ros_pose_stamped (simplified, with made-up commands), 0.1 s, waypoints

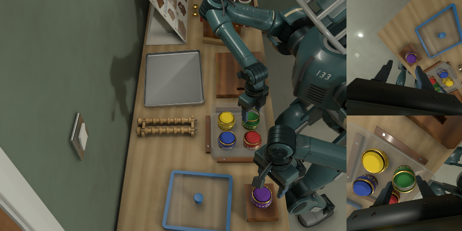R 296 -52 71, 0 0 -100, -94 -34 0, 62. L 450 309 247, -1 0 -100, 25 -97 0, 60. Base. Camera 816 716 1209, -17 -60 -78, -92 37 -8
right_pose: {position: {x: 0.2963, y: -0.0523, z: 0.0712}, orientation: {x: -0.818, y: 0.576, z: -0.001, w: 0.001}}
right_gripper: {position: 0.0616}
left_pose: {position: {x: 0.4499, y: 0.3090, z: 0.2472}, orientation: {x: -0.992, y: -0.124, z: 0.004, w: 0.001}}
left_gripper: {position: 0.0604}
base: {forward: 0.0000, left: 0.0000, turn_left: 0.000}

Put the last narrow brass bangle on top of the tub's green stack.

right_pose: {position: {x: 0.2962, y: -0.0523, z: 0.0532}, orientation: {x: -0.818, y: 0.576, z: -0.001, w: 0.002}}
right_gripper: {position: 0.0580}
left_pose: {position: {x: 0.4502, y: 0.3089, z: 0.2470}, orientation: {x: -0.993, y: -0.119, z: 0.005, w: -0.001}}
base: {forward: -0.0002, left: 0.0001, turn_left: 0.000}
